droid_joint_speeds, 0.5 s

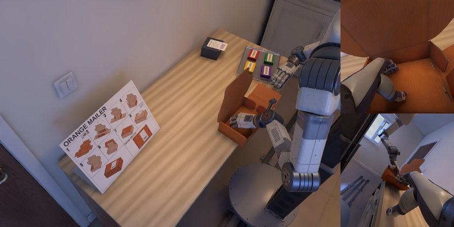R joints -17 52 -25 79 -44 72 48, 236 -263 66, 3 62 -78, 3 78 62, 83, tips 15 -2 124, 21 96 126, 4 96 125, -13 97 121, -28 96 107. L joints -21 22 -48 107 139 53 -90, 272 56 20, 10 -26 -96, -96 -27 -3, 68, tips 15 -5 124, 21 -88 125, 4 -88 125, -13 -89 121, -28 -90 109. Torso joints 937. Base. Camera 54 896 1103, 40 -48 -78, -77 -64 0

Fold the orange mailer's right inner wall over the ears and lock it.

[0.11, -0.23, -0.09, -0.11, 0.00, 0.06, -0.06, 0.14, 0.000, 0.000, 0.000, 0.000, 0.000, 0.000, 0.000, 0.000, 0.000, 0.000, 0.000, 0.000, 0.000, 0.000, 0.000, 0.00, 0.00, 0.00, 0.00, 0.00, 0.00, 0.00, 0.29, 0.000, 0.000, 0.000, 0.000, 0.000, 0.000, 0.000, 0.000, 0.000, 0.002, 0.000, 0.000, 0.000, 0.000, 0.000, 0.000, 0.000, 0.000, 0.000]
